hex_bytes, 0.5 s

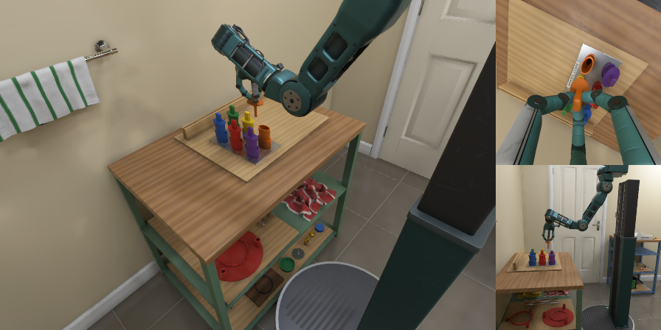R -9 457 895, 5 98 20, -75 16 -64, 11, tips 0 -14 151, 12 7 151, -12 7 151. Base. Camera 679, -4 65 76, 100 6 0

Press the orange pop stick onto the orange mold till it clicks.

9467ED94B83886D9EDFFF80080080080080080080A811800800800800
